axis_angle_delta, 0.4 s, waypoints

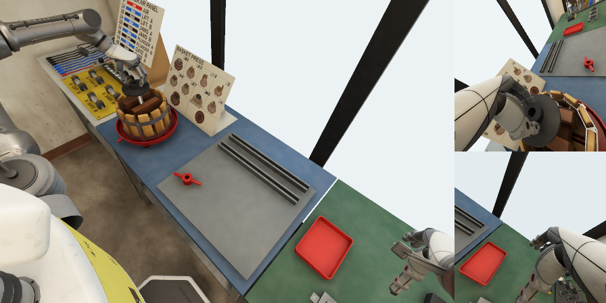R 558 -359 305, 0 0 -100, 100 0 0, 104, tips 9 -10 133, 25 112 135, 7 113 135, -11 113 131. L 501 637 266, 0 0 -100, -78 63 0, 35, tips 14 -24 134, 26 -75 136, 7 -75 135, -11 -46 60. Base. Camera 211 -175 782, 47 44 -77, 71 -70 3

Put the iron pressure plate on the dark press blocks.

right position: 0.0 -0.1 0.0; rotation: 0.67 -0.70 0.26 0.1
left position: 0.2 0.0 -0.5; rotation: -0.91 0.41 0.00 1.2; gripper: 2.1; thumb: 0.2 -3.4 -1.2; index: -0.2 1.8 -0.5; middle: -0.1 1.6 -0.7; ring: 0.0 0.1 0.0
base: 0.0 0.0 0.0
